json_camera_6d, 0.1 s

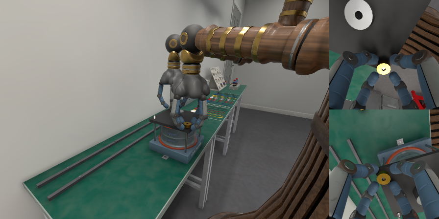R 41 -22 749, -1 94 34, -10 33 -94, 40, tips 0 -30 179, 30 0 179, 0 30 179, -30 0 179. L 86 50 550, -1 94 34, 79 -20 57, 41, tips 0 30 178, 30 0 179, 0 -30 179, -30 0 179. Camera 1205, 1 -94 -34
{"right": {"position": [0.041, -0.022, 0.749], "rotation": [0.995, 0.042, -0.093, -0.102, 0.333, -0.937], "gripper": 0.040, "thumb": [0.000, -0.030, 0.179], "index": [0.030, 0.000, 0.179], "middle": [0.000, 0.030, 0.179], "ring": [-0.030, 0.000, 0.179]}, "left": {"position": [0.086, 0.050, 0.550], "rotation": [-0.608, -0.274, 0.745, 0.794, -0.204, 0.573], "gripper": 0.041, "thumb": [0.000, 0.030, 0.178], "index": [0.030, 0.000, 0.179], "middle": [0.000, -0.030, 0.179], "ring": [-0.030, 0.000, 0.179]}}

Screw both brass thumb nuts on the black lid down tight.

{"right": {"position": [0.041, -0.022, 0.748], "rotation": [0.958, -0.089, 0.273, 0.287, 0.327, -0.901], "gripper": 0.041, "thumb": [0.000, -0.030, 0.179], "index": [0.030, 0.000, 0.179], "middle": [0.000, 0.030, 0.178], "ring": [-0.030, 0.000, 0.178]}, "left": {"position": [0.086, 0.050, 0.550], "rotation": [-0.861, -0.183, 0.474, 0.508, -0.293, 0.810], "gripper": 0.041, "thumb": [0.000, 0.030, 0.178], "index": [0.030, 0.000, 0.179], "middle": [0.000, -0.030, 0.179], "ring": [-0.030, 0.000, 0.179]}}
